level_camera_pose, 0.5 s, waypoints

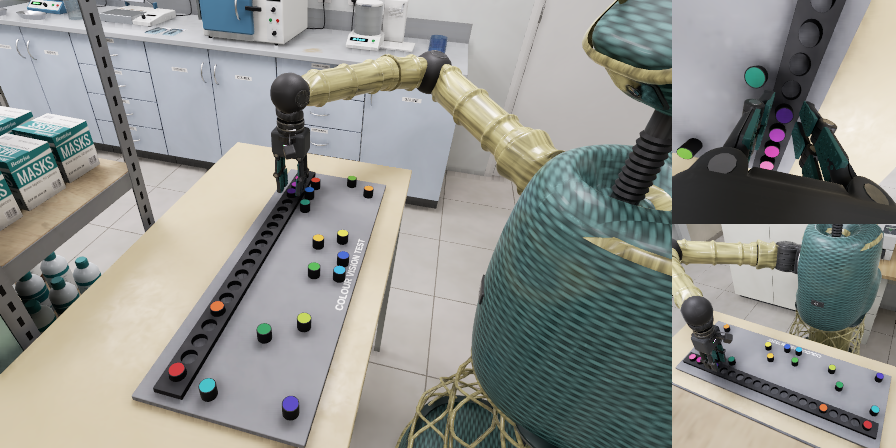R -88 563 912, -1 100 0, -97 -1 24, 36. Camera 1486, 3 60 80, 100 -4 0
R478641478499600500403499524036

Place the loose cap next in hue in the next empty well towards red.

R482637430500600501403500524036
